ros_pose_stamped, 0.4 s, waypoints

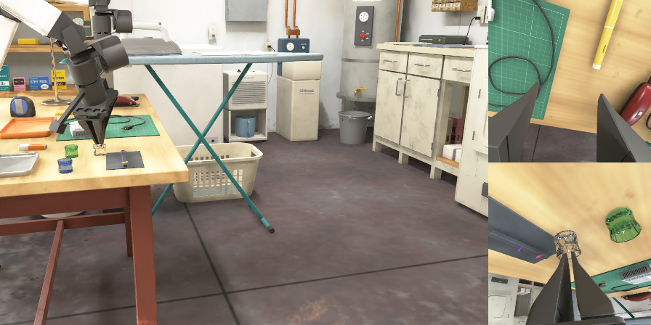R 372 -223 35, 25 40 -88, -85 53 0, 6. L 398 298 128, -1 4 -100, 2 100 4, 75. Camera 298 -1341 296, 35 90 -28, 93 -36 1
right_pose: {position: {x: 0.3723, y: -0.2233, z: 0.0350}, orientation: {x: -0.469, y: 0.850, z: 0.116, w: 0.213}}
right_gripper: {position: 0.0061}
left_pose: {position: {x: 0.3985, y: 0.2977, z: 0.1281}, orientation: {x: -0.012, y: -1.000, z: -0.018, w: 0.005}}
left_gripper: {position: 0.0750}

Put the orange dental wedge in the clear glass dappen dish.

right_pose: {position: {x: 0.3718, y: -0.2238, z: 0.0543}, orientation: {x: -0.470, y: 0.851, z: 0.114, w: 0.204}}
right_gripper: {position: 0.0148}
left_pose: {position: {x: 0.3985, y: 0.2976, z: 0.1281}, orientation: {x: -0.012, y: -1.000, z: -0.018, w: 0.005}}
